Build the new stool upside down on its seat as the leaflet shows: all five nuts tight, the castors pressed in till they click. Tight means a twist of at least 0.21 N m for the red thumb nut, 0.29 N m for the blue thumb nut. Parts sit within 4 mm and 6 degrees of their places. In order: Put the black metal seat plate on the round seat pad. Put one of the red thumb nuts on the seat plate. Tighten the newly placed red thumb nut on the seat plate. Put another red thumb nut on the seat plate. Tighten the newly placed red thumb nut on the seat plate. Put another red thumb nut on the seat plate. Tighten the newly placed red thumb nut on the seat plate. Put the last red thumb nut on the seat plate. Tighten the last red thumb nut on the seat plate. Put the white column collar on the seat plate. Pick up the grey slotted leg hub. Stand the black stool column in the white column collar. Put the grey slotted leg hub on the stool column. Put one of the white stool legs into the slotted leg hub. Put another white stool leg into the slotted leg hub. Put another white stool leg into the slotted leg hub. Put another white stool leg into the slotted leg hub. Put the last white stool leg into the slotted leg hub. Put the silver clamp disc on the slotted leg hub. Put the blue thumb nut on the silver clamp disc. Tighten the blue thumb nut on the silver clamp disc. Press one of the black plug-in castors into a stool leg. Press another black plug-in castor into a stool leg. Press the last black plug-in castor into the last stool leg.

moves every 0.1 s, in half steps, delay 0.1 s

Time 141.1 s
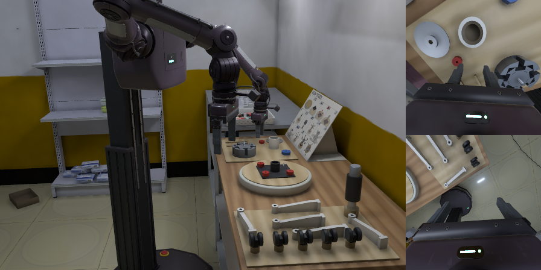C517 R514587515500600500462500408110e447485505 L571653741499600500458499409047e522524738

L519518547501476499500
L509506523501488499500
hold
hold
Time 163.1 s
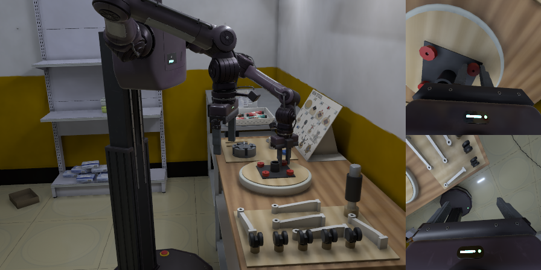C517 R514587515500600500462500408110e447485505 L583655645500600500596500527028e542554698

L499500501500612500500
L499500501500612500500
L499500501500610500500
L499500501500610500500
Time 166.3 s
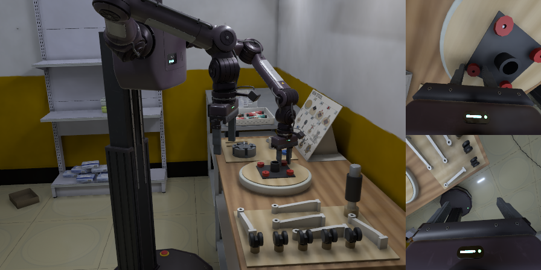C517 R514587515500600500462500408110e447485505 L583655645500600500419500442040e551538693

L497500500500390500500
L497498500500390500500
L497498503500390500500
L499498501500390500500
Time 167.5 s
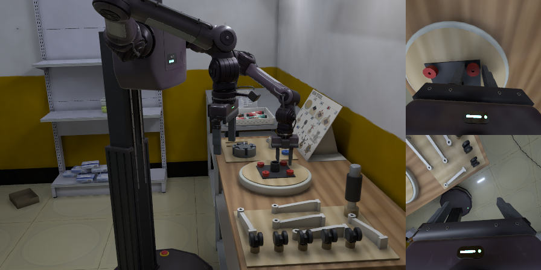C517 R514587515500600500462500408110e447485505 L583655645500600500600500502040e543552698

L499498501500390500500
L499500501500390500500
L499500501500390500500
L499498501500390500500e493516493
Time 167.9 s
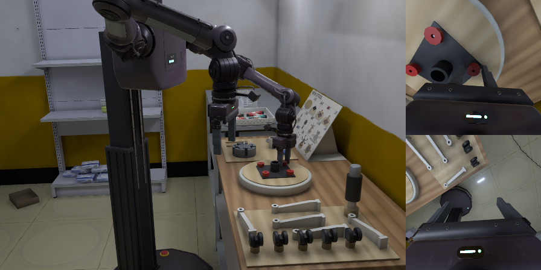C517 R514587515500600500462500408110e447485505 L583655645500600500565500576040e539557699

L499498501500390500500
L497498500500398500460
L496500501500438500500
L499498501500478500500
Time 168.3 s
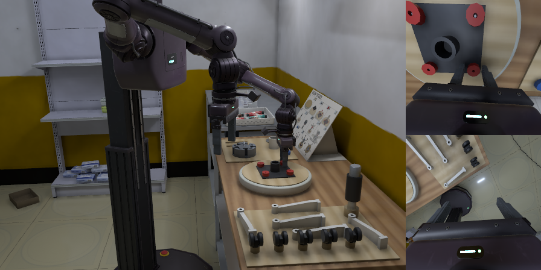C517 R514587515500600500462500408110e447485505 L583655645500600500494500600040e537561698

hold
hold
hold
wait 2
L500498500499548499500
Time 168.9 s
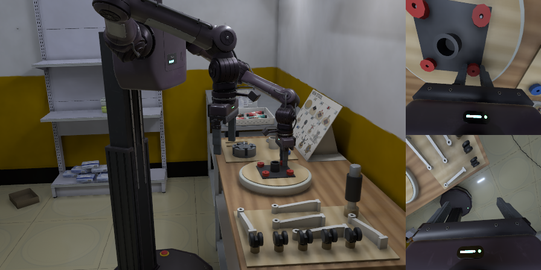C517 R514587515500600500462500408110e447485505 L583655645500600500490500599028e536562698

L500498500499594499500
L500498500500608500500
L500498500499610501500
L500498500499610501500e518472496
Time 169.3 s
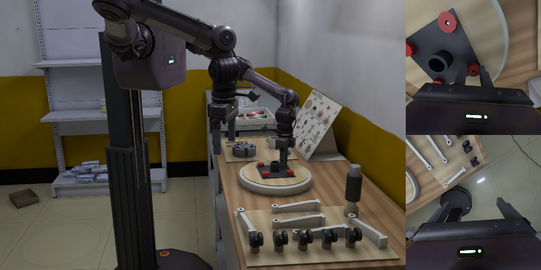C517 R514587515500600500462500408110e447485505 L583655645500600500553500585028e538559698

L500498500499610501500
L500498500499610501500
L500498500500610500500
L500498500500610500500
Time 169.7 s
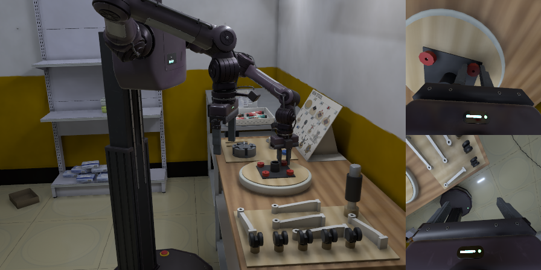C517 R514587515500600500462500408110e447485505 L583655645500600500599500516028e542554698

L500498500500610500500
L500498500500610500500
L500498500500610500500
L499498501500612500500
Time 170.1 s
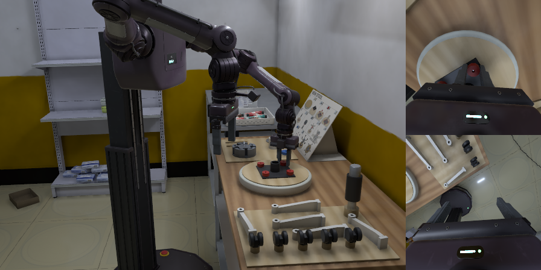C517 R514587515500600500462500408110e447485505 L583655645500600500578500437028e544550697

L499498501500612500500e518472484
L500498500500610500500
L500498500500610500500
L500498500500610500500
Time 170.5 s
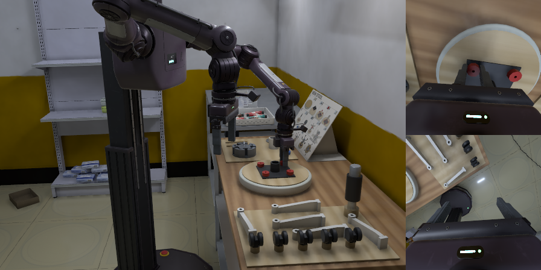C517 R514587515500600500462500408110e447485505 L583656645500600500504500400028e548544696

L499498501500610500500
L499498501500610500500
L499498501500610500500
L500498500500610500500
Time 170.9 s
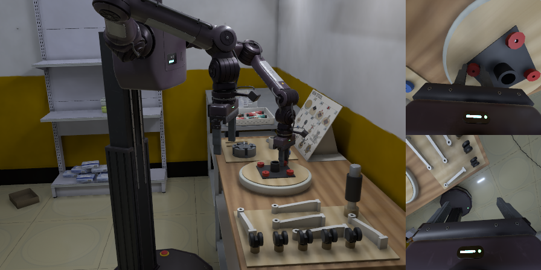C517 R514587515500600500462500408110e447485505 L583656645500600500428500431028e550539694

L500498500500610500500
L500498500500610500500
L500498500500610500500
L500498500500610500500
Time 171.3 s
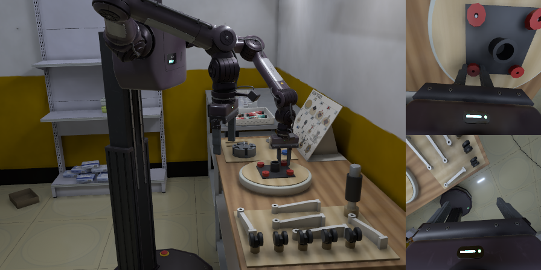C517 R514587515500600500462500408110e447485505 L583656645500600500400500508028e552535690

L500498500500604500512e508474472
L499498501500564500500
hold
L499498501500502500500
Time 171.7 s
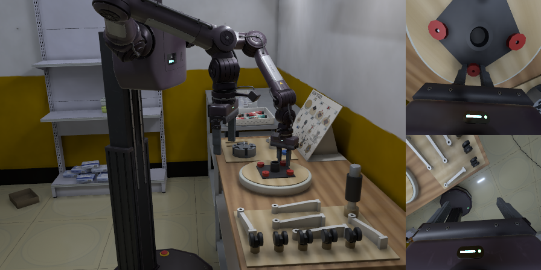C517 R514587515500600500462500408110e447485505 L583655645500600500422500563037e554530686

hold
hold
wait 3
L499500501
hold
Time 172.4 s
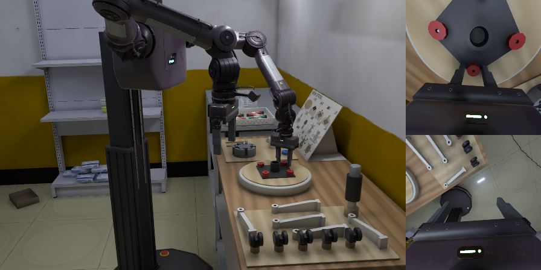C517 R514587515500600500462500408110e447485505 L583656645500600500422500563040e554529686

hold
hold
L497498500500454500500
L497498500500406500500
L499498504500390500500
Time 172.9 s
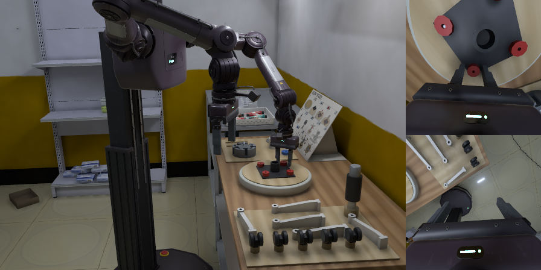C517 R514587515500600500462500408110e447485505 L583656645500600500409500542040e554531687

L499500504500388500500
L499500501501388499500
L499498501501388499500
L499498501500388500500
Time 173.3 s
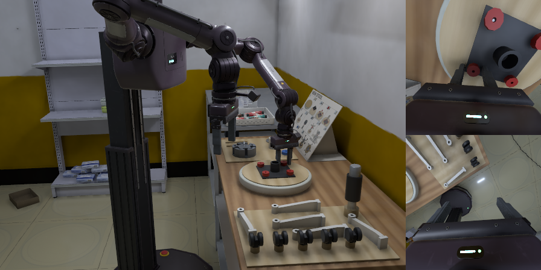C517 R514587515500600500462500408110e447485505 L583656645500600501409500459040e551537691

L499500501500388500500
L499500501500390500500e492520503
L497498500500390500500
L497498500501388499500
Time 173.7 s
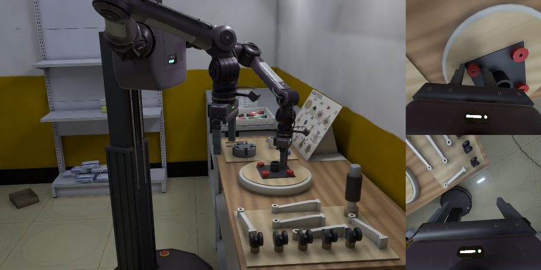C517 R514587515500600500462500408110e447485505 L583656645500600500471500404040e549542694

L497498503501388499500
L497498503500388500500
L499500501500388500500
L499500501500388500500
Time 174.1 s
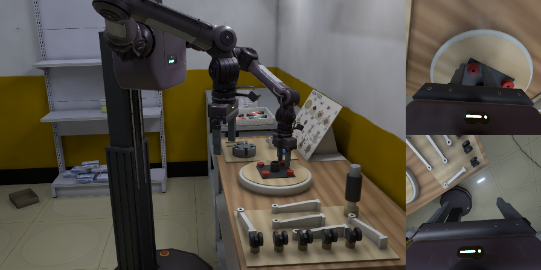C517 R514587515500600500462500408110e447485505 L583656645499600500554501416040e546547697

L497498500500390500500
L499498501500390500500e492518497
L497498500500388500500
L499498499500388500500
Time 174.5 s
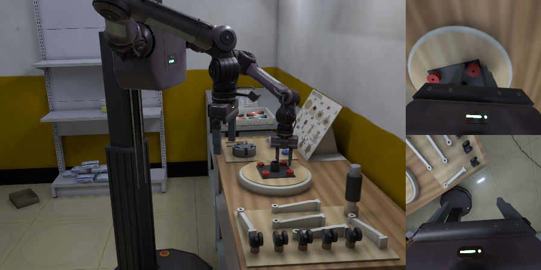C517 R514587515500600500462500408110e447485505 L583656645499600500599501485040e543551698

L499500501500388500500
L499500501500388500500
L499498501500396500460
L499498501500436500500
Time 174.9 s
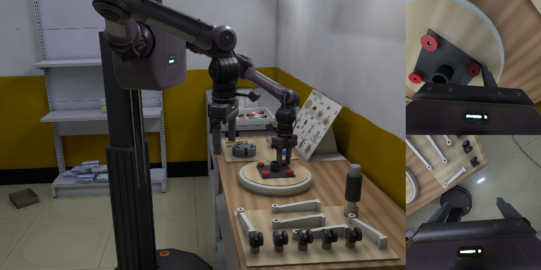C517 R514587515500600500462500408110e447485505 L583656645500600499576501565040e540556698

hold
hold
hold
hold
hold
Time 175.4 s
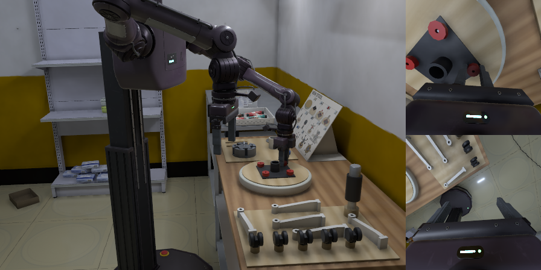C517 R514587515500600500462500408110e447485505 L583656645499600499563501577028e539558699

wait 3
L500498500
hold
hold
L500498500501548499500
L500498500501598499500e520476491
L500498500501614499500
L500498500500616497500
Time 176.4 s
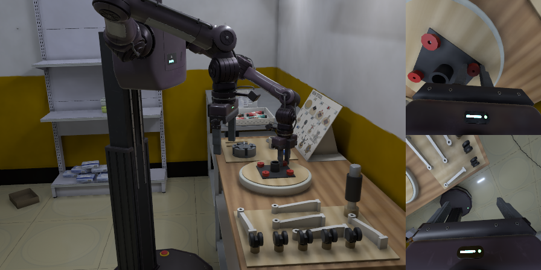C517 R514587515500600500462500408110e447485505 L583656645499600500587501550028e541556698

L500498500500616497500
L500498500500616497500
L500498500499616499500
L500498500499616499500
